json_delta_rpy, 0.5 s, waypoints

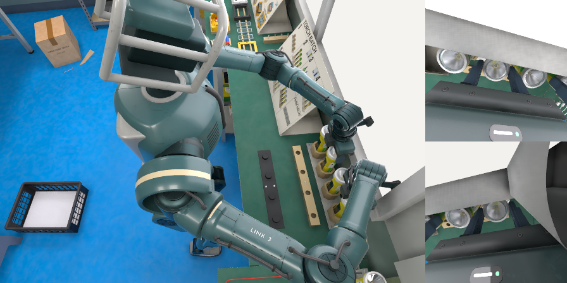R 537 -178 169, 17 0 -99, 2 -100 0, 55. L 537 -7 168, 17 0 -99, 1 -100 0, 55. Base. Camera 147 -432 1007, -3 52 -86, 100 -5 -7

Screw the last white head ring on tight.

{"right": {"position": {"x": 0.3, "y": -1.2, "z": -0.1}, "rotation": {"roll": 0.2, "pitch": 0.1, "yaw": -1.9}, "grip": 0.44}, "left": {"position": {"x": -0.1, "y": -0.3, "z": 0.0}, "rotation": {"roll": 0.2, "pitch": 0.1, "yaw": -1.6}, "grip": 0.44}, "base": {"forward": 0.2, "left": -0.1, "turn_left": 0.0}}
